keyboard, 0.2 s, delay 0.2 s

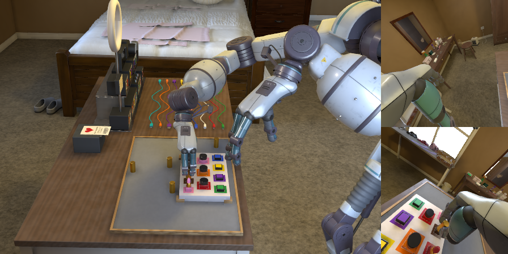R 6 880 1373, 0 100 -5, 0 -5 -100, 8, tips 20 42 153, 34 71 154, 8 69 153. L 156 530 938, 0 100 0, 74 0 67, 119, tips 22 14 152, 30 -130 154, 6 -130 154. Camera 962, 1 46 89, 100 -2 0

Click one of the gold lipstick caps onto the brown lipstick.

R> r6 x8
